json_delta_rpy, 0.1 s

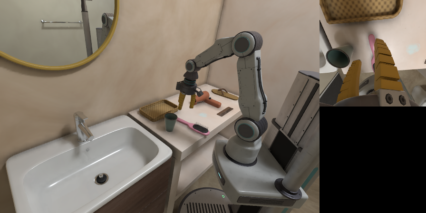R 315 -260 976, 6 -6 -100, -57 -82 2, 64. Camera 465 612 1446, -1 -87 -49, -100 -3 7

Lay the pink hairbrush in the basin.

{"arm": {"position": {"x": -4.0, "y": 0.2, "z": -14.3}, "rotation": {"roll": 0.6, "pitch": 0.2, "yaw": -0.9}, "grip": 0.63}}
